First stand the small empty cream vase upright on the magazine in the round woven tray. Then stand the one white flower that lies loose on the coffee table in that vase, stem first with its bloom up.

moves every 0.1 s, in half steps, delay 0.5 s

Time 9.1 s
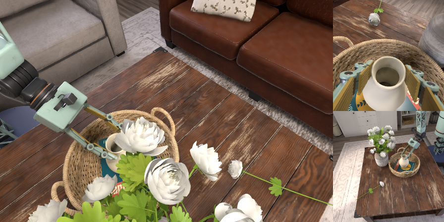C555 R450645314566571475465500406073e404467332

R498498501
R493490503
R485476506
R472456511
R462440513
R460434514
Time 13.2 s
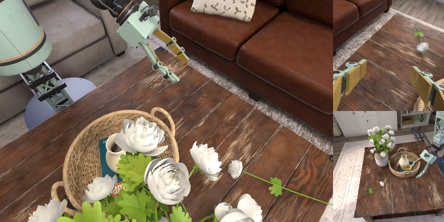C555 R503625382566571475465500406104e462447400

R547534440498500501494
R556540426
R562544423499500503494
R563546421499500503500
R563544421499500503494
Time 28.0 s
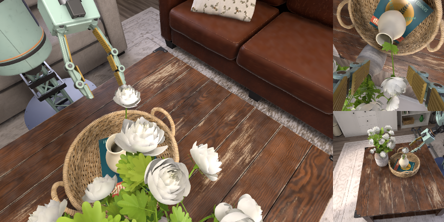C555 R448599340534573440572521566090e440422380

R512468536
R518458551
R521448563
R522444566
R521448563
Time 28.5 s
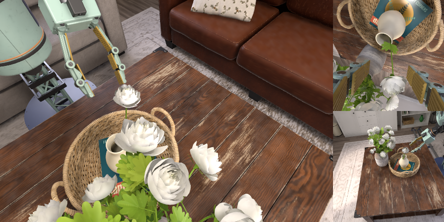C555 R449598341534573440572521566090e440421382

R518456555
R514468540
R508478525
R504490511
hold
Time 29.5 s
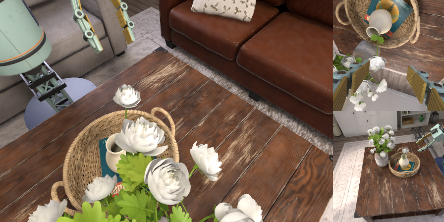C555 R456579363533573440572521566090e432400413

hold
hold
hold
hold
hold
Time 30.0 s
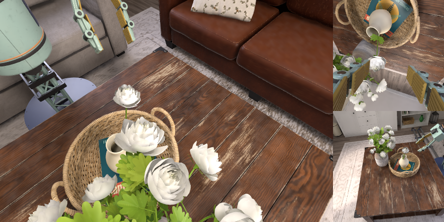C555 R456579363534573440572521566090e432400413

hold
hold
hold
hold
hold
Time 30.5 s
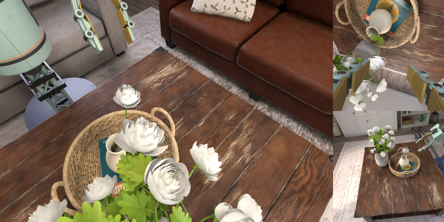C555 R456579363534573440572521566090e432400413

hold
hold
hold
hold
hold
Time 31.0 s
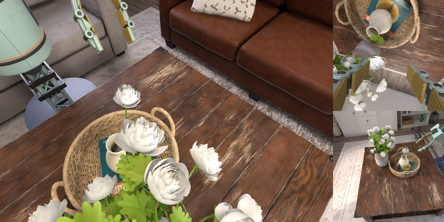C555 R456579363534573440572521566090e432400413

done
